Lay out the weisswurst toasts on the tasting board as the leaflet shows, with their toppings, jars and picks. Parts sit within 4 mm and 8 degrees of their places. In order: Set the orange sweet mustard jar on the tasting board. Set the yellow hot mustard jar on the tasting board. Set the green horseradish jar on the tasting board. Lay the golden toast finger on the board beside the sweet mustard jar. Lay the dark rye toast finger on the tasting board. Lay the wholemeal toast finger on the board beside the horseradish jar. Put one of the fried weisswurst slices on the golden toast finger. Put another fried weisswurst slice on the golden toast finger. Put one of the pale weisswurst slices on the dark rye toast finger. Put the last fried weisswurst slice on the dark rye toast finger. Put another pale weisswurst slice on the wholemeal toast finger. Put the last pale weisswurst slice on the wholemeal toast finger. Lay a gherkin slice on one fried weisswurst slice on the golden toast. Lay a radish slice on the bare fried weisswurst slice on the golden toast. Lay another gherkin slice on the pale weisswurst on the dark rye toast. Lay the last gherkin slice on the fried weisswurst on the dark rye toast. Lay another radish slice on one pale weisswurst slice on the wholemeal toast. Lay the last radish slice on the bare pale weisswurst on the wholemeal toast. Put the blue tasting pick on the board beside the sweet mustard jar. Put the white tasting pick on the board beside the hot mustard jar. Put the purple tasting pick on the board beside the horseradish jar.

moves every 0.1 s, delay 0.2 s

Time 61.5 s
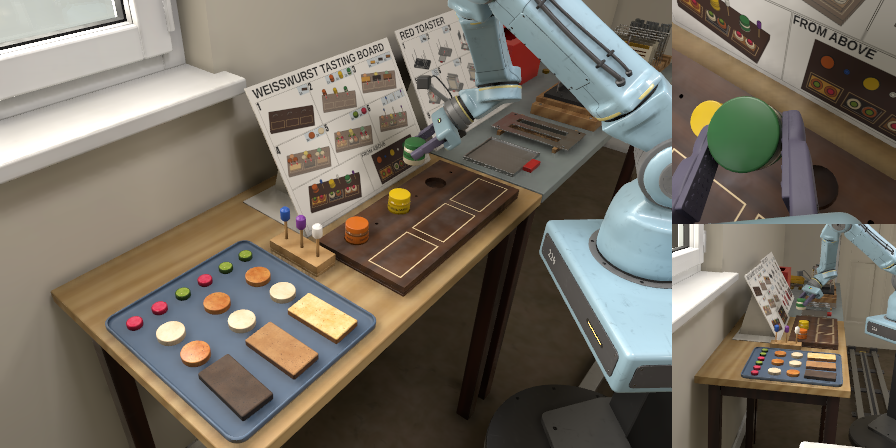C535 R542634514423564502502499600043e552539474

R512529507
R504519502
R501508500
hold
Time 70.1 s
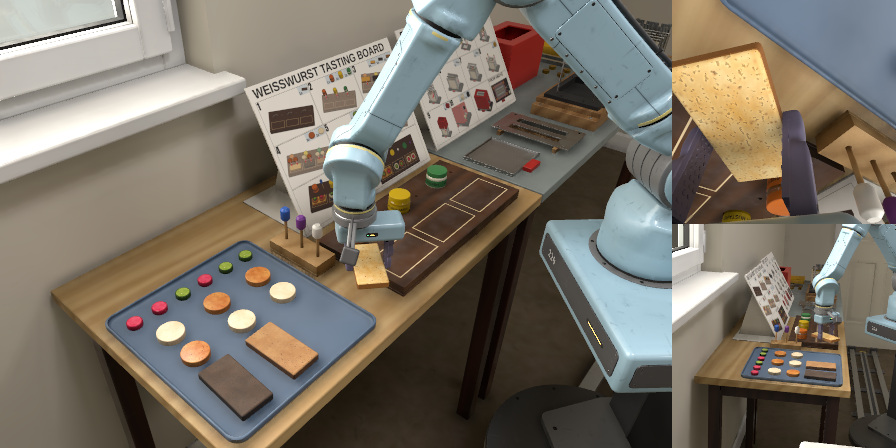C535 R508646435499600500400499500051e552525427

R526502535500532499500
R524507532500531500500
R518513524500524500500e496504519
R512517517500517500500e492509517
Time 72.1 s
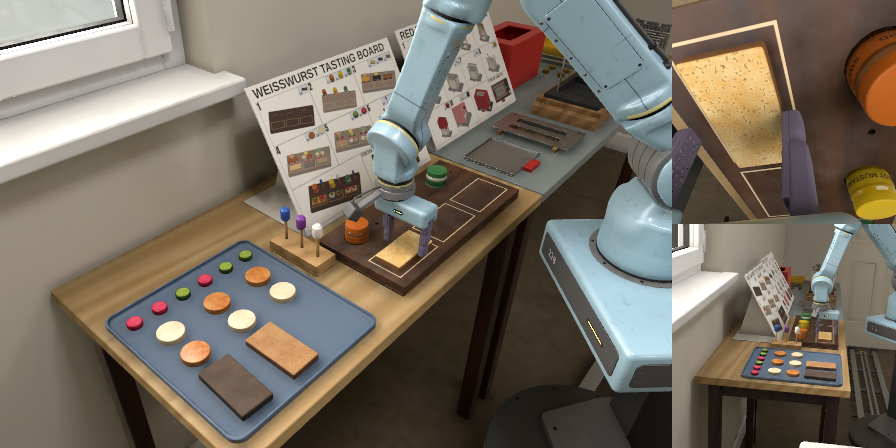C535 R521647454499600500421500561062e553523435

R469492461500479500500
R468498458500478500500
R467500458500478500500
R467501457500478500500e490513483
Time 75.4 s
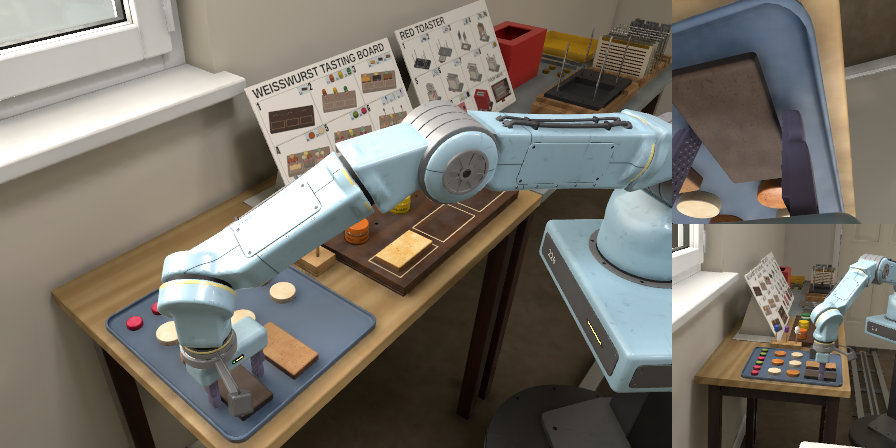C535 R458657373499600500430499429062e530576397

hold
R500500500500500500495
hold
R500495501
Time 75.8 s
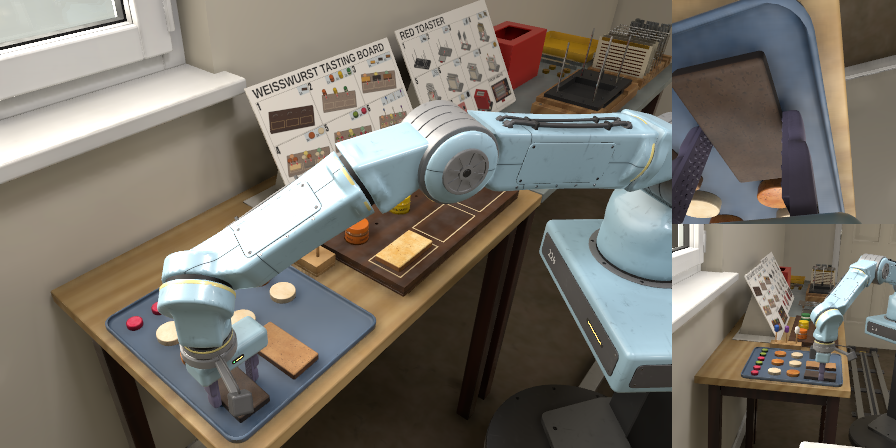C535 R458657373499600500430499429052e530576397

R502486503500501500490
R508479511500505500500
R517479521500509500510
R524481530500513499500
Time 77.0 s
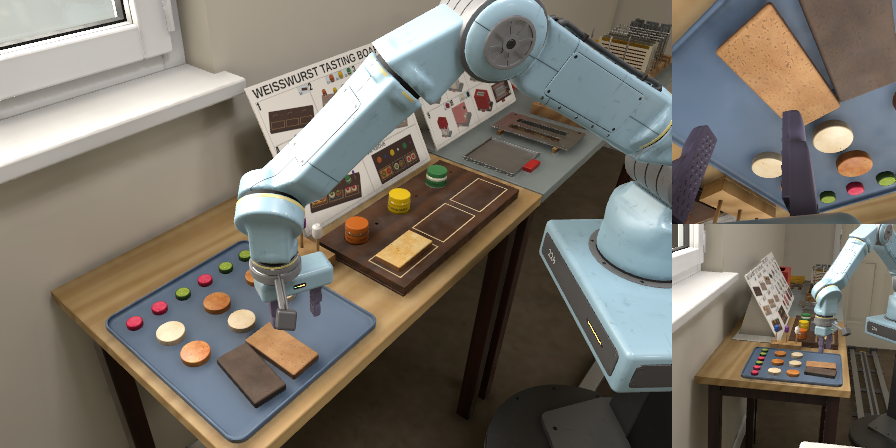C535 R478645397499600500410499457050e541543408

R500490500500500500506
R500481499
R498481493500498500500
R494490484500495500500
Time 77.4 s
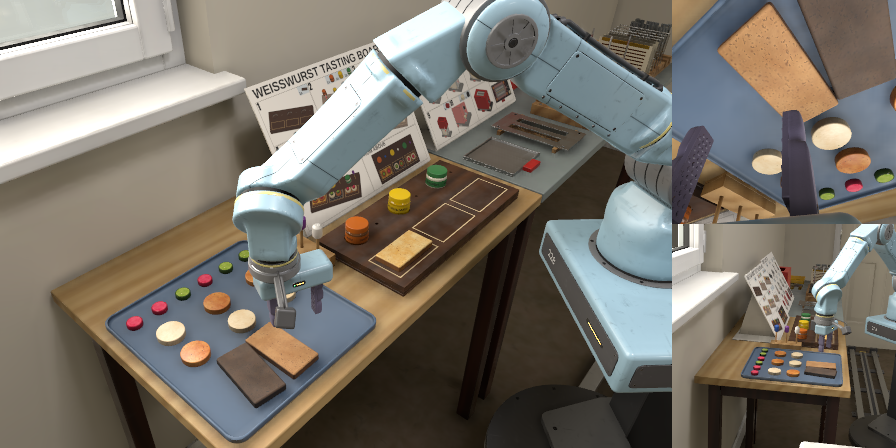C535 R478641397499600500410499457056e542541408

R489503473500492500500
R486515465500490500500
R484524459500488500500
R485525461500489500500
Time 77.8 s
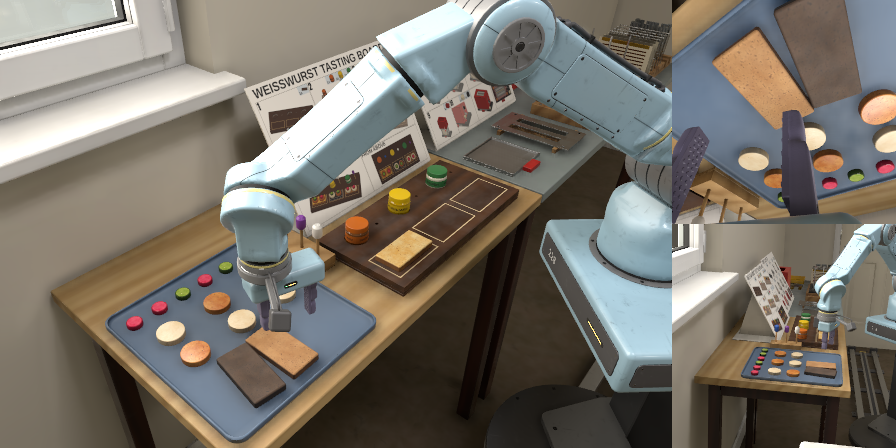C535 R473641386499600500415499448056e540546403

R489523470499491500500
R493519481499494500500
R497511492
R499504497500499501500
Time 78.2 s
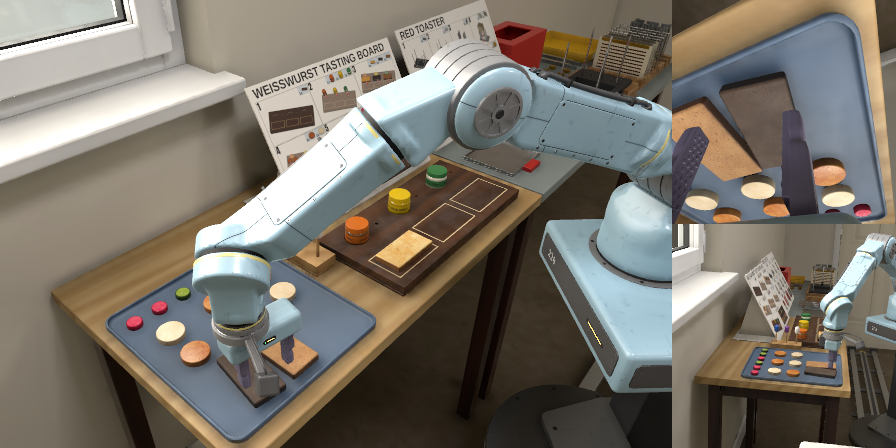C535 R468651374500600500423500437056e536560397

hold
R500499501
R500500501
R500502501
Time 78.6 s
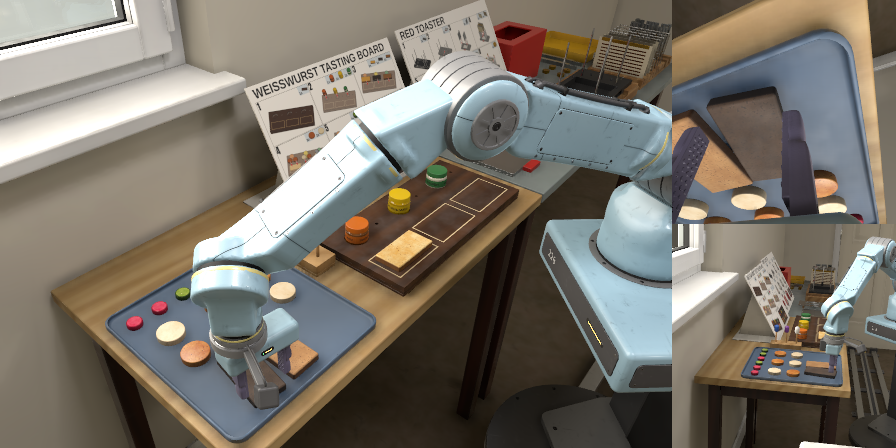C535 R468652373499600500423499436056e536561396

R500505500
R500506500
R499506500500499500500
R499505500
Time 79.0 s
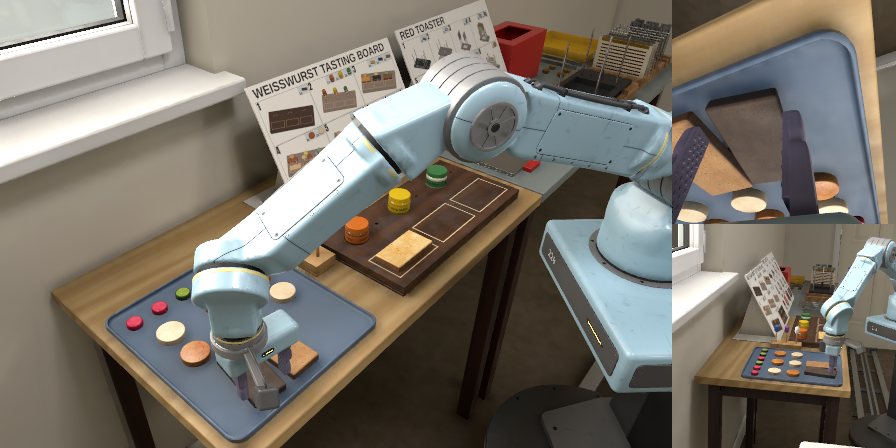C535 R468654373499600500423499436056e535562396

R500505501
R500505500
R500506500
R500506500
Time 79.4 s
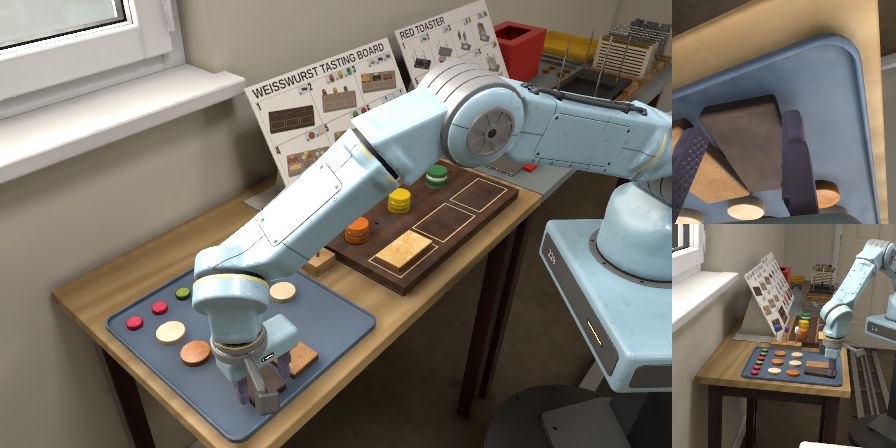C535 R468656373499600500424499435056e535563396

R500504500
R500502500
hold
hold
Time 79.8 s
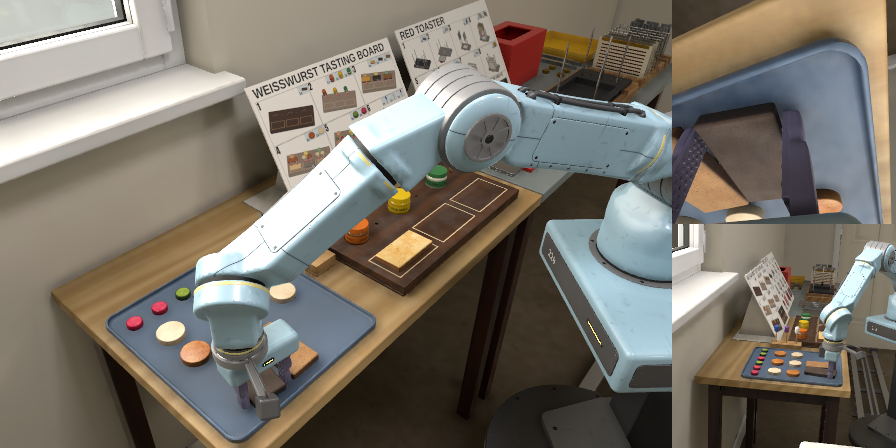C535 R468658373499600500424499435056e534564396

R500500500500500500493
hold
hold
R500500500500500500494
hold
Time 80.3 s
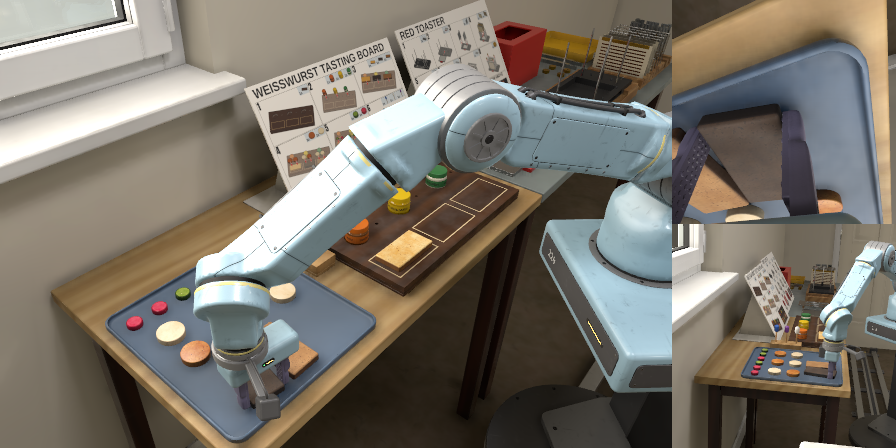C535 R468658373499600500424499435052e534564396

hold
R500500500500500500490
R500493500500500500490
R500483500
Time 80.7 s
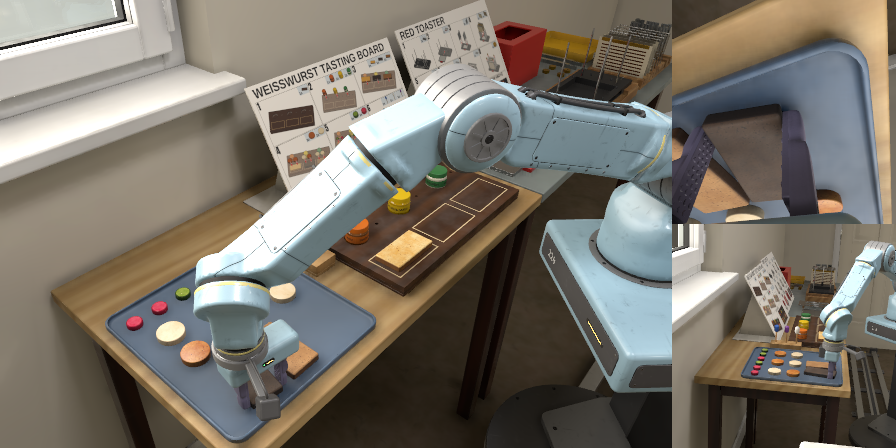C535 R468658373499600500424499435050e534564396

R504474506500502500510
R510471514500506500500
R518474526500512500490
R525482536500516499491
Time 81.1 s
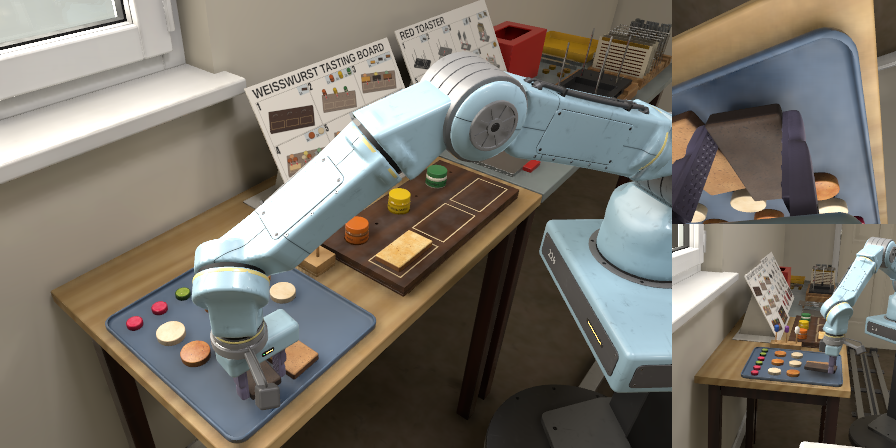C535 R469650375499600500422499437055e537556398

R528489540500516499500
R517495525500510500500
hold
hold
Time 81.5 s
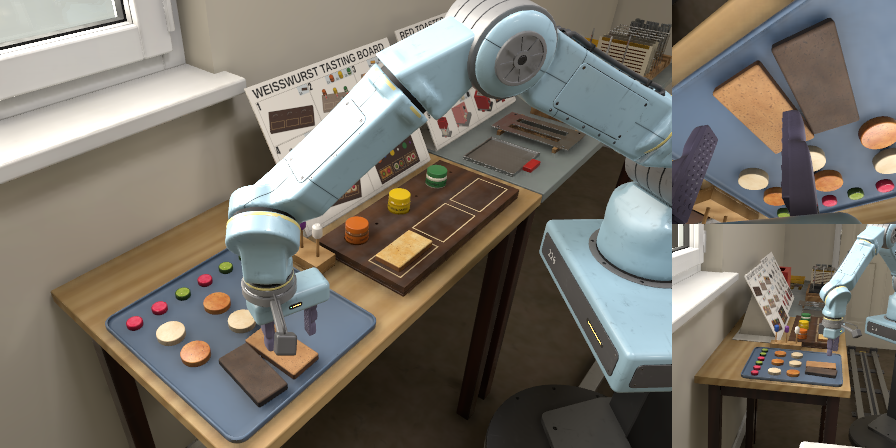C535 R479643389499600500411499455050e543542404

hold
R500491500500500500506
R500483499
R498484496500498500500
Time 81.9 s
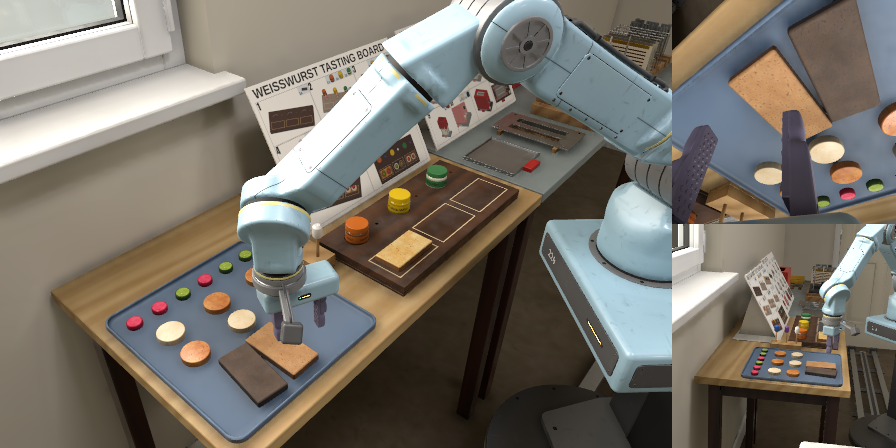C535 R480643390499600500410499456050e544541404

R494492491500495500500
R488505482500491500500
R485518476500489500500
R483528472500488500500
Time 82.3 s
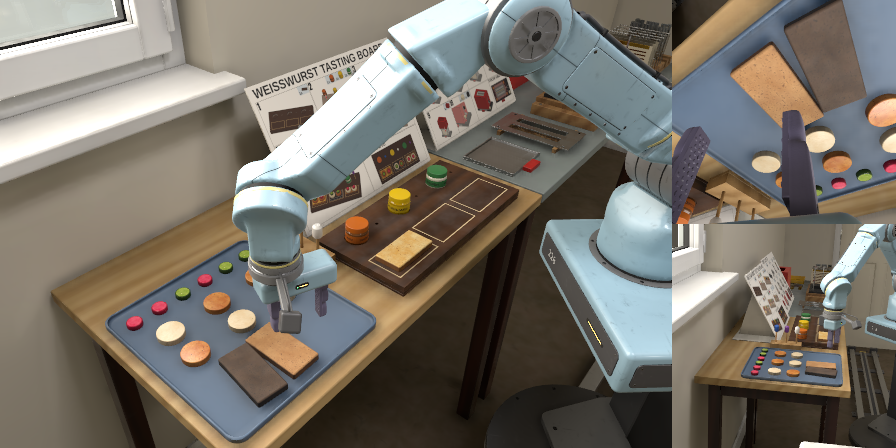C535 R478637387499600499413499452056e543542402

R483529473500488500500
R487526479500490500500
R491520487500493500500
R496511494
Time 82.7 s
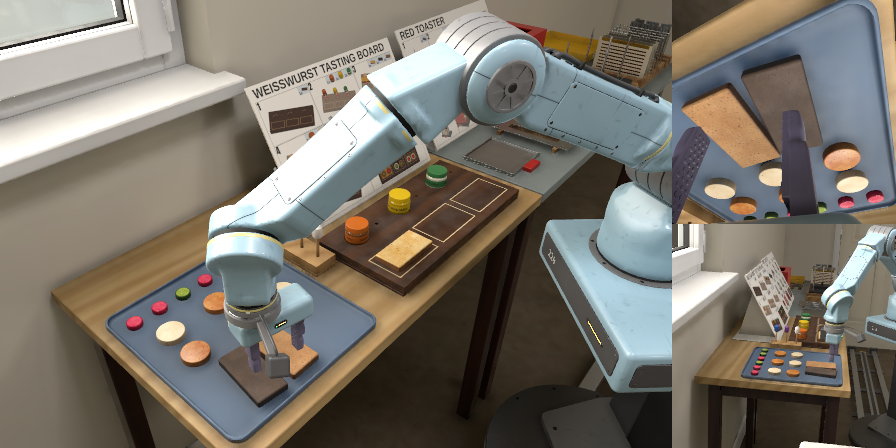C535 R471648376499600500422499437056e537557397

hold
hold
hold
hold
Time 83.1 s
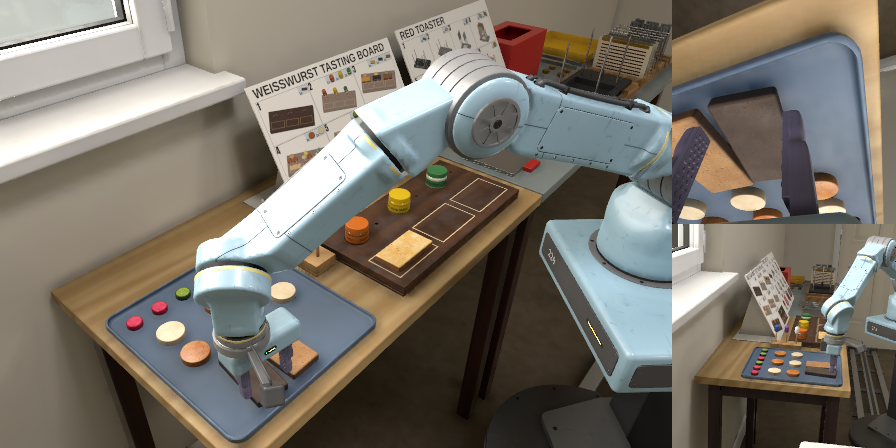C535 R469652373499600500425499434056e536560396

R501502499
R502504498
R502505497
R502504497
R502504497
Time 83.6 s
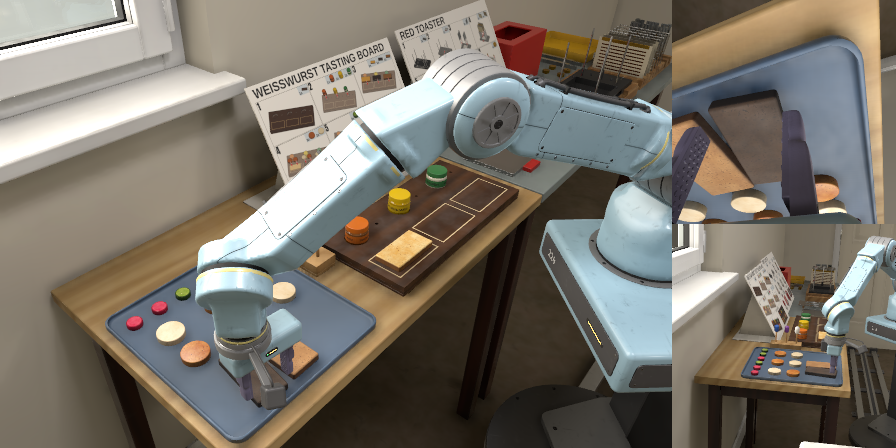C535 R470654373499600500425499434056e536560396

R502505498
R501506499
R500506500
R500505500
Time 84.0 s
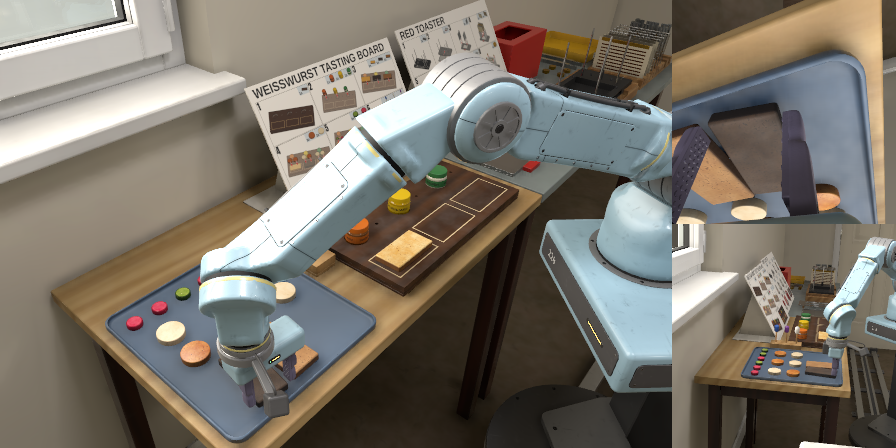C535 R470656372499600500425499434056e536561395

R500505500
hold
hold
R500500500
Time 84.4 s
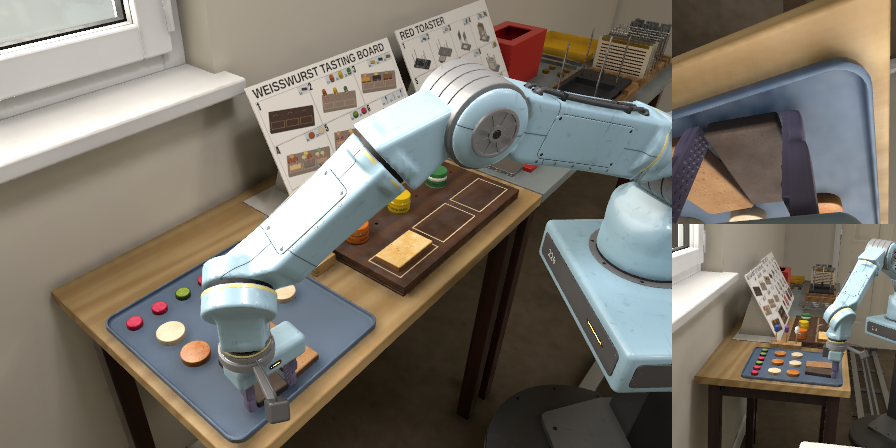C535 R470658372499600500425499434056e535563395

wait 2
R496500503
R492500507
R488501511
R486501512
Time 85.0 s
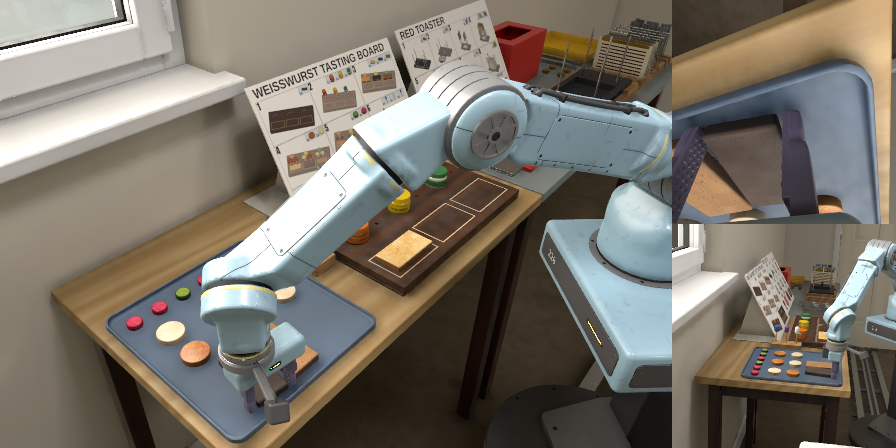C535 R469658372499600500425499434056e535564395

R485500511
R486500511
R489500508
R493500505
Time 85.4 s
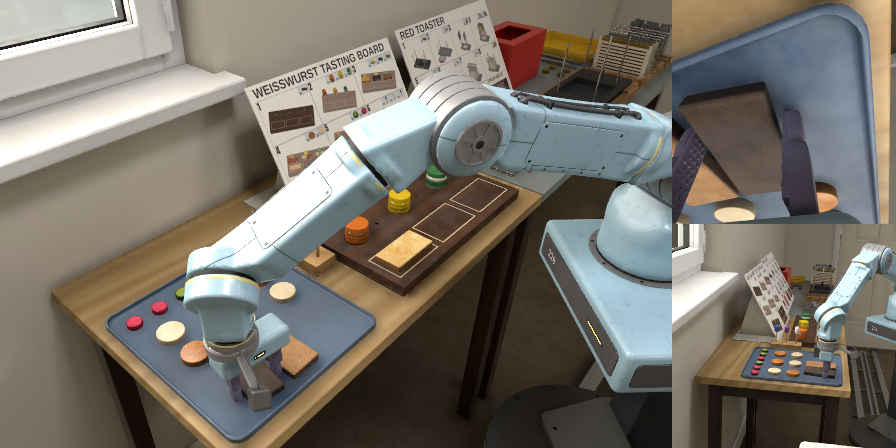C535 R463658377499600500425499434056e532568399

R497500502
hold
hold
hold
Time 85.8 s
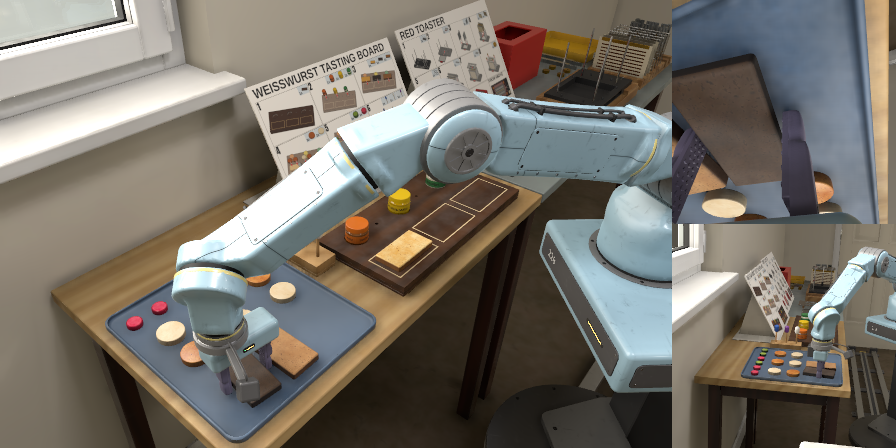C535 R461658379499600500425499434056e531570400

R500500500500500500495
hold
hold
hold
hold
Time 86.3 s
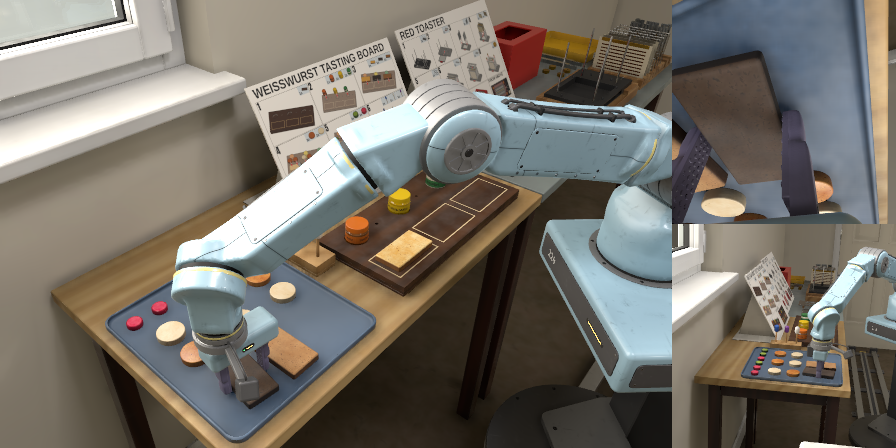C535 R461658379499600500425499434051e531570400

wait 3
R500498500
R500495500
R500493500
R500493500
R500495500
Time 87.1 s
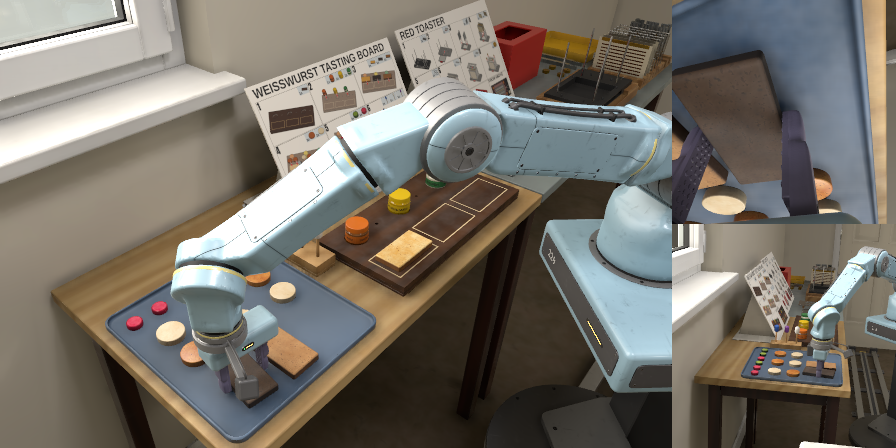C535 R461657379499600500425499434051e531569400

hold
hold
hold
R502491502500501501500
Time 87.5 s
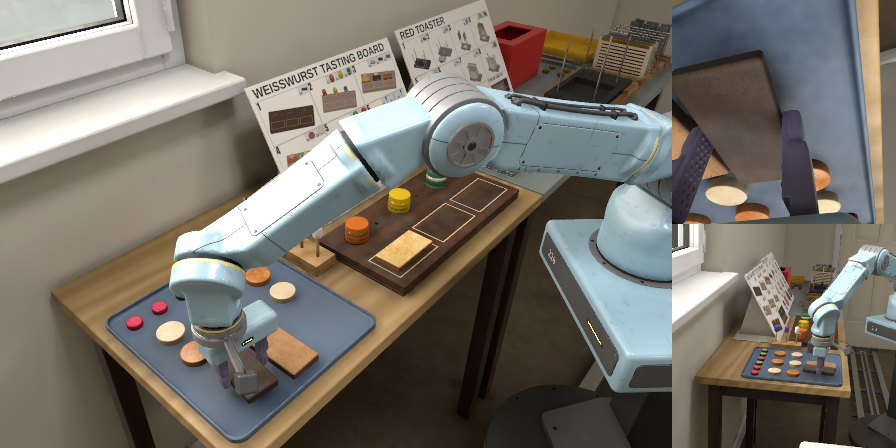C535 R461655379499600500425499434051e532568400

R506481507500503501500
R515476518500508500500
R524480530500513499500
R531484538500516500500
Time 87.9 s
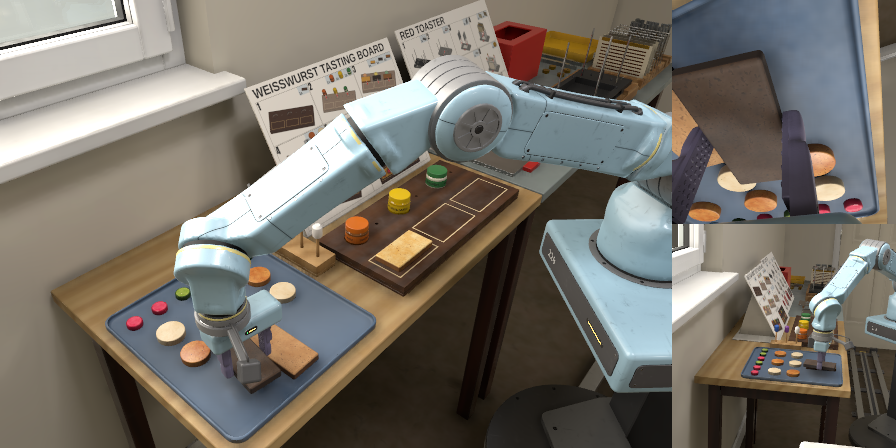C535 R464649383499600500422499438051e534559401

R533489540500517500500
R534494540500517499500
R534496542500517499500
R535496542500517500500
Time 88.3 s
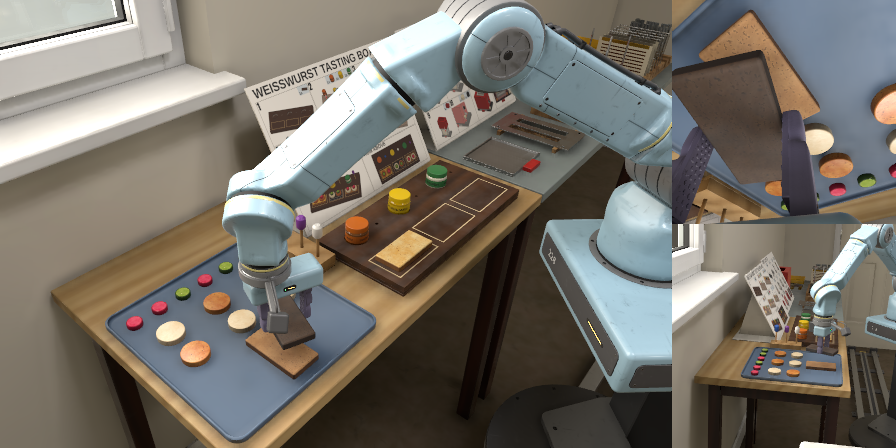C535 R478644400499600500409499459051e542542408

R534497540500516500500
R535498542500516499500
R534499542500516499500
R534499542500516500500
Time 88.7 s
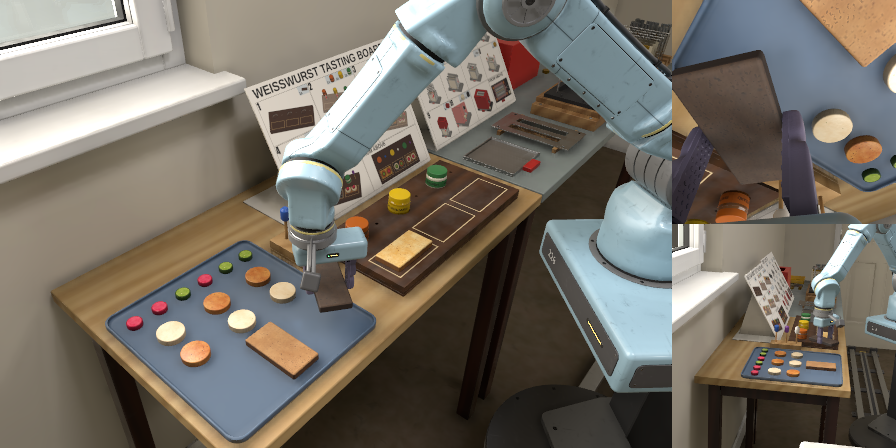C535 R493643417499600499401498483051e548531416

R534499541500516500500e512484524
R534500541500516499500e511486525
R535500542500516499500
R534500541500516500500
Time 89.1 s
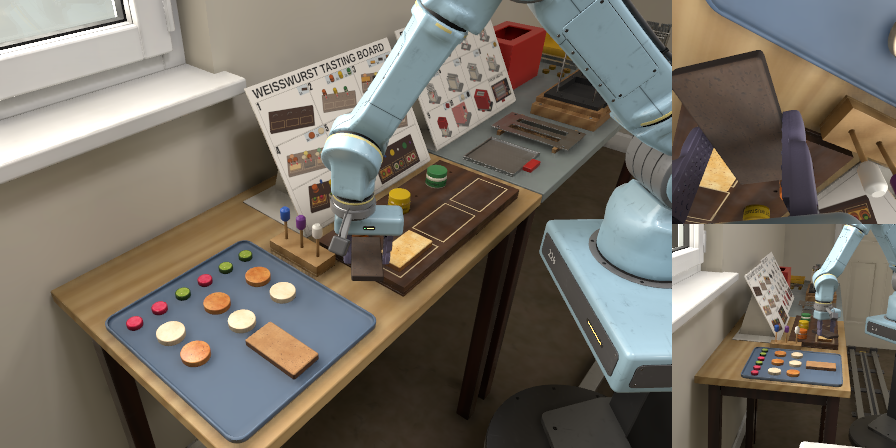C535 R508643436499600499400499507051e553524426

R534500541500516500500
R534501542500517499500
R535502542500517499500
R534503541500517500500
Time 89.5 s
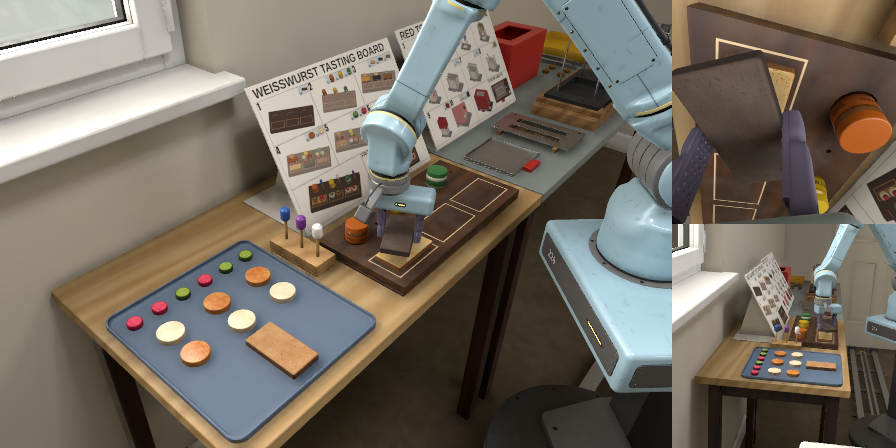C535 R523643453499600499405499531051e558519437

R534504541500517500500
R533507540500517499500
R530511536500515499500
R524516529500512500500
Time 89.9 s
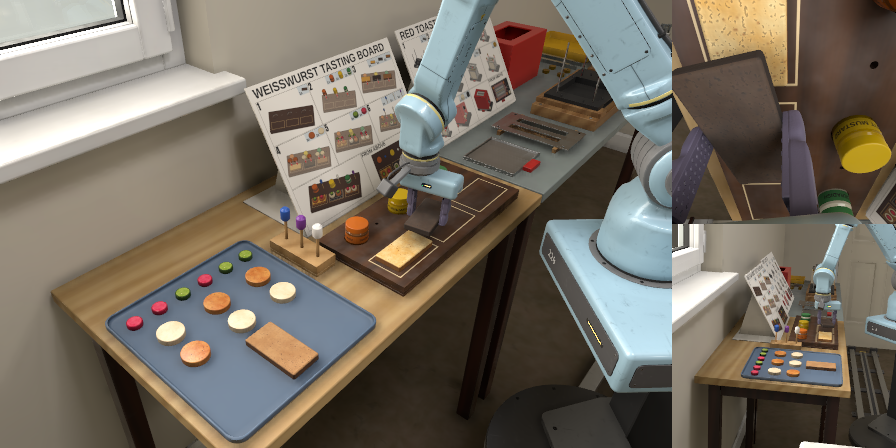C535 R538645471499600500416499554051e562518451

R517519520500509500500
R509517511500505500500
R503513504500502500500
R501507500
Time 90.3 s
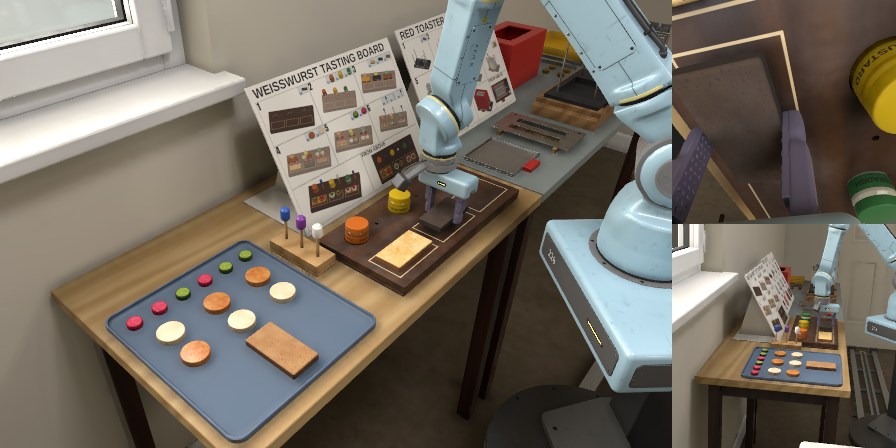C535 R546652481499600500425499566051e562523464

hold
R500500500
hold
R500500500500500500512
hold
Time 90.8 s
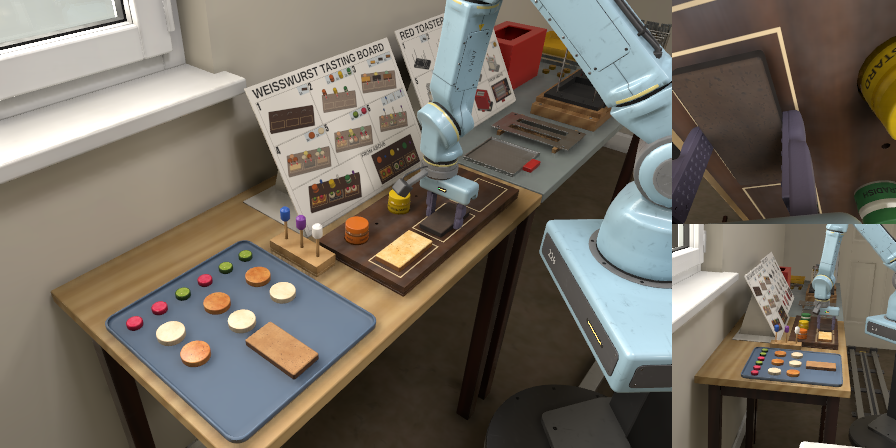C535 R546654481499600500425499566051e561524466

hold
hold
hold
hold
R499498500
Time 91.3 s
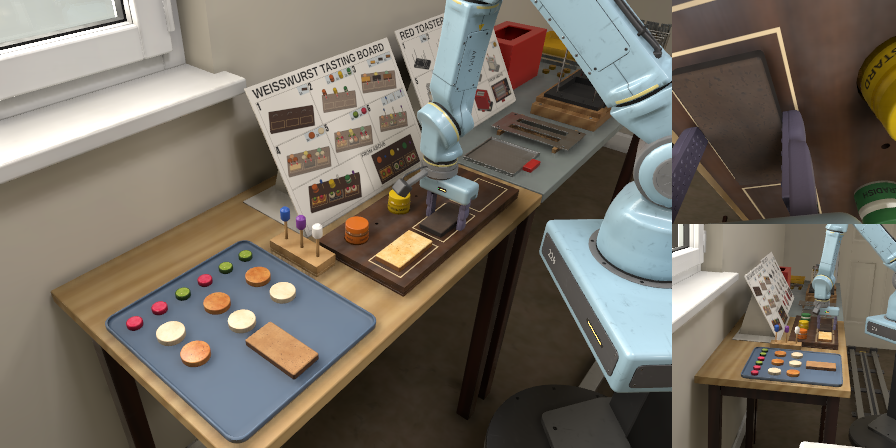C535 R546654481499600500425499566063e561524466

R498490500500499500500
R495482497500497500500
R488478486500492500500
R480480475500487500500
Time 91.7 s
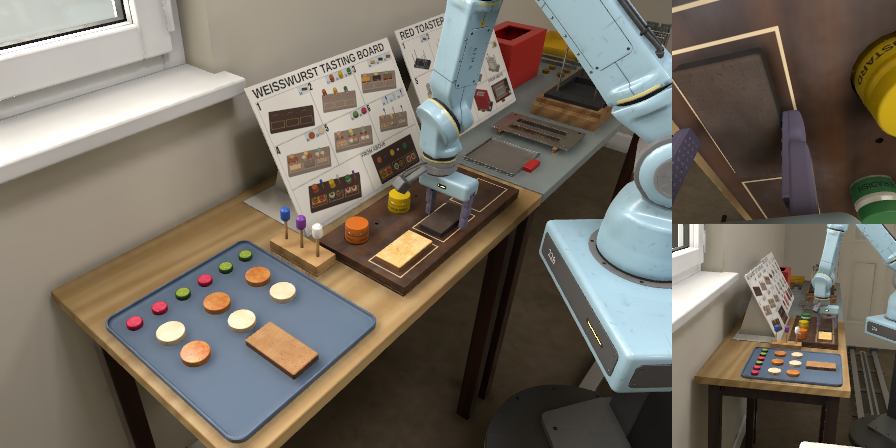C535 R545650480499600500424499564063e563521462

R473485466501482500500
R469492462501480500500
R468497459500479500500
R467499458500479500500e490504474
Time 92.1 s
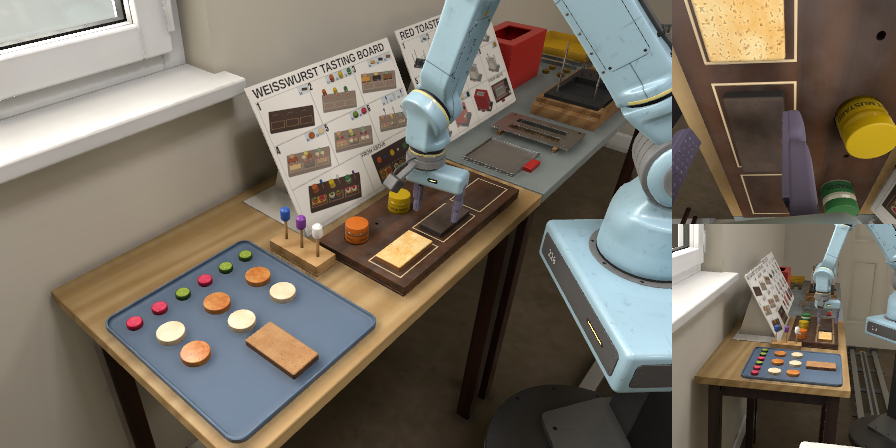C535 R534643467499600500410499544063e562518447

R467500458500480500500
R467501458500480500500
R467502458500480500500
R467502458500480500500
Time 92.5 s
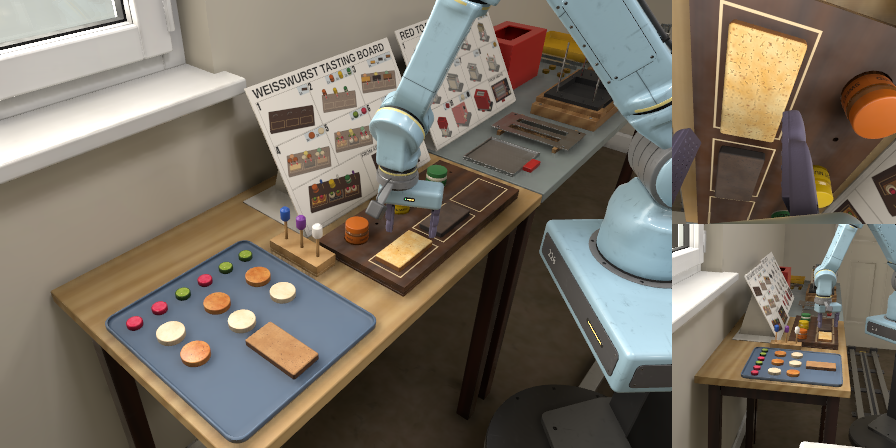C535 R520643448499600500401499514063e557520435

R467503458500480500500
R467503458500480501500
R467503459500480501500
R467503458500480500500
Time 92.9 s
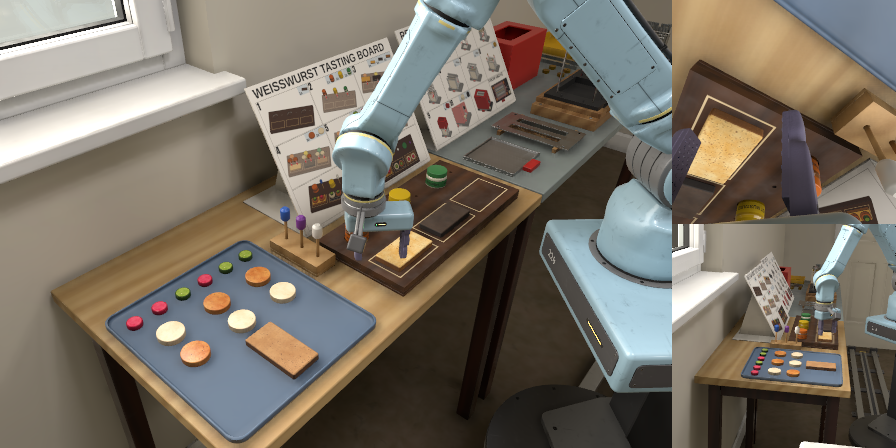C535 R505644430499600500401499484063e551526425

R467503458500480500500
R467504458500480500500
R468505459500480500500
R468505458500479501500
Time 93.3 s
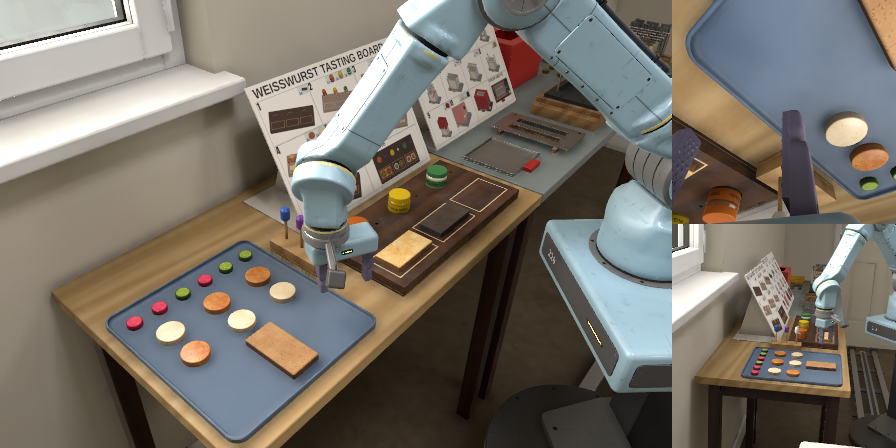C535 R491645412499600500410500456063e545534416

R469507461500479501500
R471509463500480500500
R478513473500485500500
R486514482500490501500
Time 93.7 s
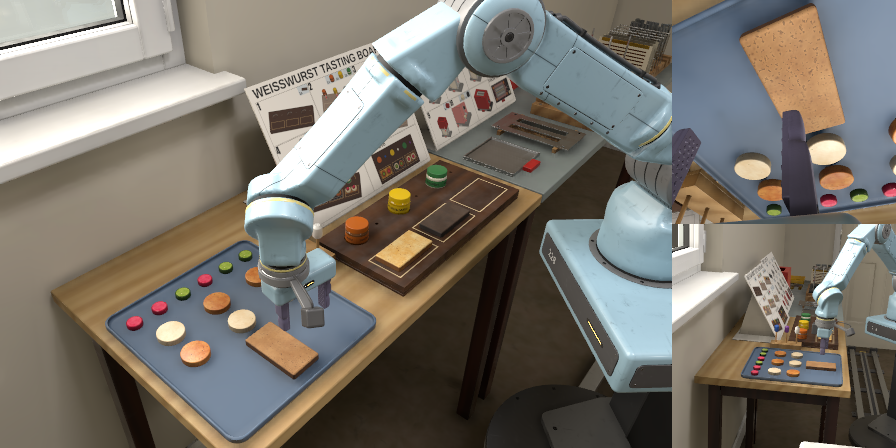C535 R477648395499600500429500430063e539546409

R493509492
hold
R500500500500500500500
hold
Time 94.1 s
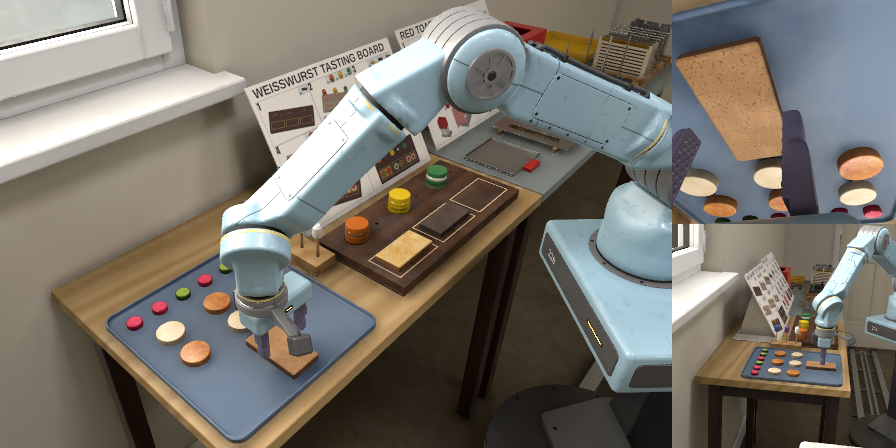C535 R473652390499600500435499424063e536551406

hold
R499506502
R498513503
R499515503
R501512502
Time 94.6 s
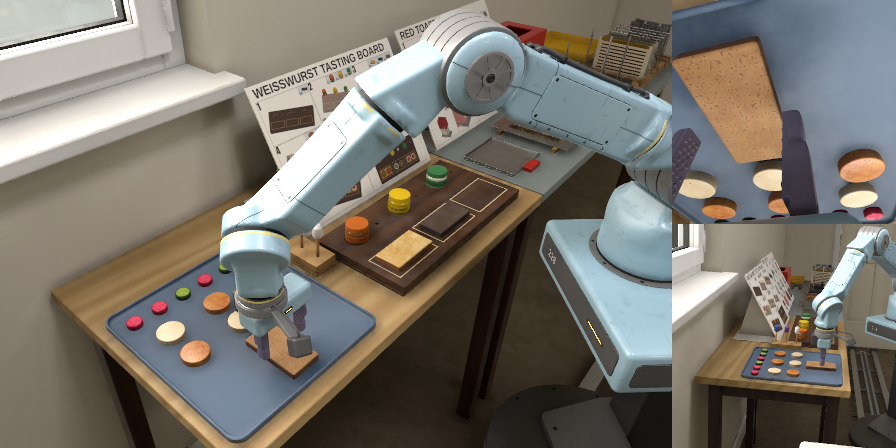C535 R473655391499600500435500424063e535553407

hold
R500502500
hold
hold
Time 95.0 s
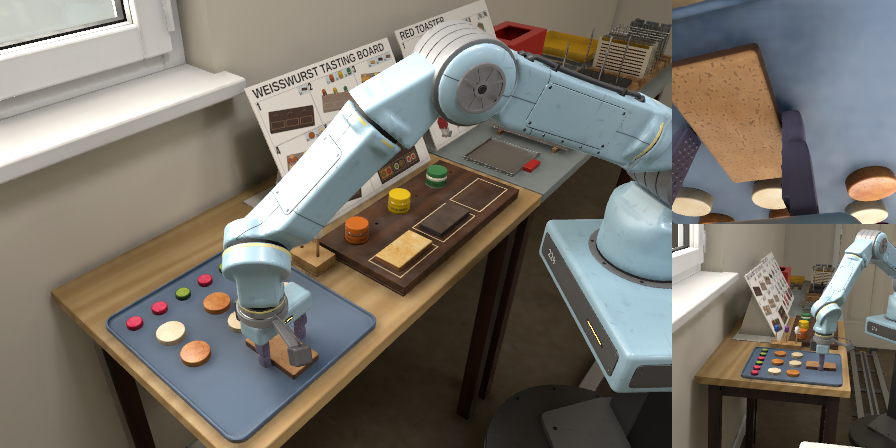C535 R473658391499600500435500424063e534555407

R500500500500500500490
hold
hold
hold
hold
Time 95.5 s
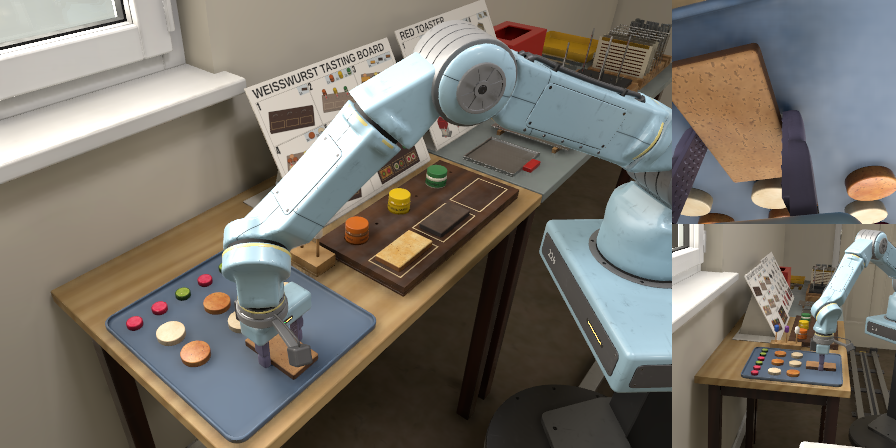C535 R473658391499600500435500424054e534555407

hold
R502490503500501500500
R506480508500503500500
R516476520500508500500
R525480531500513500500
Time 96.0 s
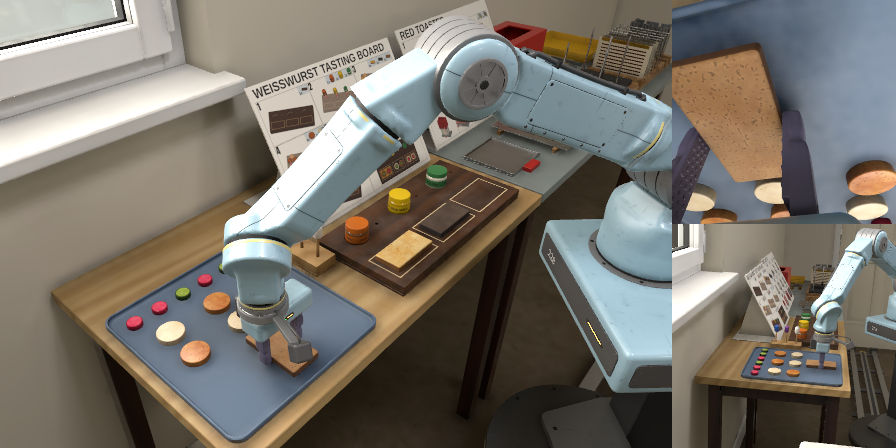C535 R474654393499600500434500425053e536551408

R531484538499516500500
R534489541500517500500
R535493543500517499500e515473523
R535494542500517499500e514477524
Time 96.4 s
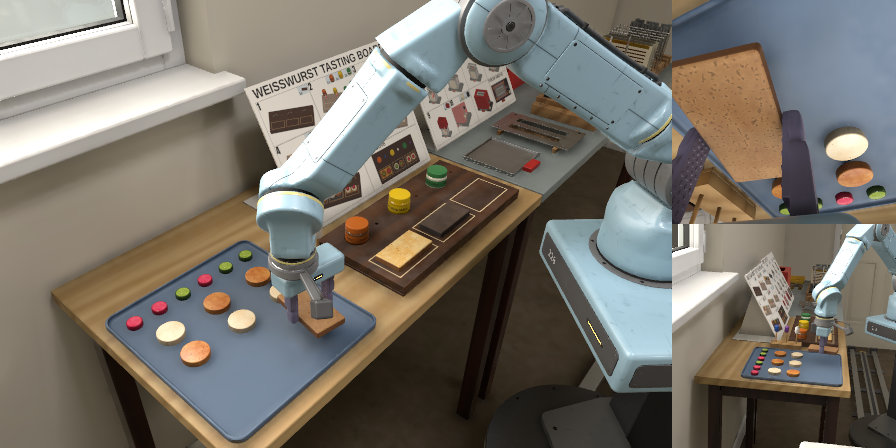C535 R487647408498600500419499442053e543537415

R535495544500517500500
R535497543500516500500
R535498543500516499500
R535498544500516499500
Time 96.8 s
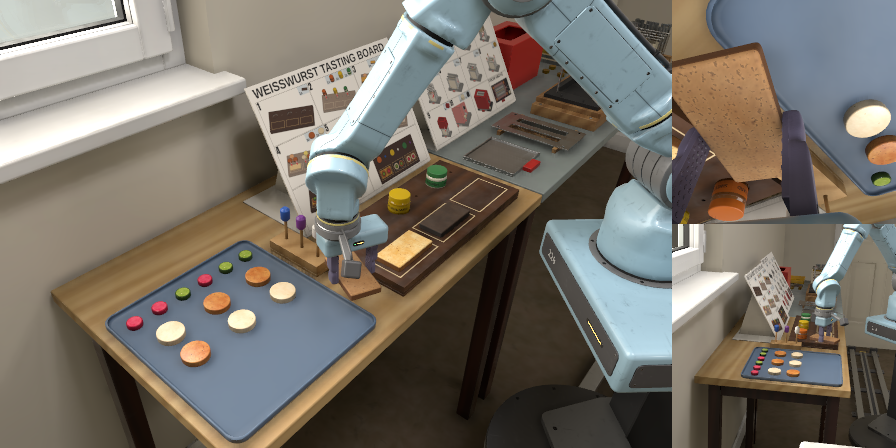C535 R502645427498600500407498464053e550527425

R535497543500516500500
R535498543500516500500
R535498544501516499500
R535498543501516499500
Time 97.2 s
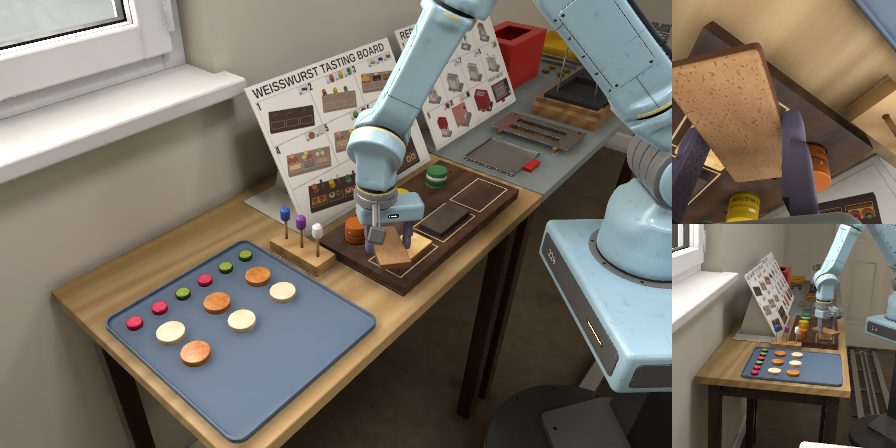C535 R517644445499600500401499487053e556521436

R536499543500516500500
R536499544500516500500
R534499543500516500500
R535499543500517500500
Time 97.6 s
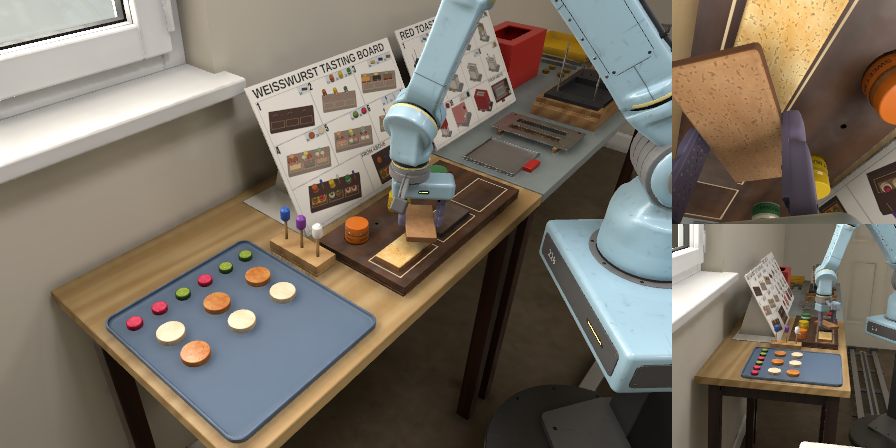C535 R533644464499600501401499511053e562518448

R535500543500517500500
R535501543500516499500
R535502543500517499500
R535504543500517500500
